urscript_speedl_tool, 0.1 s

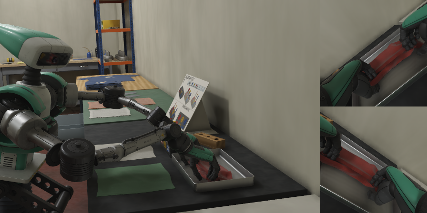R 133 506 1311, 10 99 12, 97 -12 21, 20, tips 15 29 124, 21 64 125, 4 64 125, -13 65 122, -28 67 109. L 97 506 1473, 12 99 -9, -99 12 -7, 23, tips 15 -29 124, 21 -66 125, 4 -67 126, -12 -67 122, -27 -69 110. Base. Camera 526, -1 19 98, 100 5 0

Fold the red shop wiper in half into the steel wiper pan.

speedl(in_tool([0.000, 0.000, 0.000, 0.00, 0.00, 0.00]), a=5) # right
rq_move(200) # right
set_thumb([-0.010, -0.004, -0.003]) # right
set_index([0.000, 0.000, 0.000]) # right
set_middle([0.000, 0.000, 0.000]) # right
set_ring([0.000, 0.000, 0.000]) # right
set_little([0.000, 0.000, 0.000]) # right
speedl(in_tool([-0.003, 0.000, 0.002, 0.00, 0.00, 0.00]), a=5) # left
rq_move(184) # left
set_thumb([0.012, 0.022, -0.004]) # left
set_index([0.000, 0.000, 0.000]) # left
set_middle([0.000, 0.009, -0.006]) # left
set_ring([0.000, 0.000, 0.000]) # left
set_little([0.000, 0.000, 0.000]) # left
set_base([0.000, 0.000, 0.00])
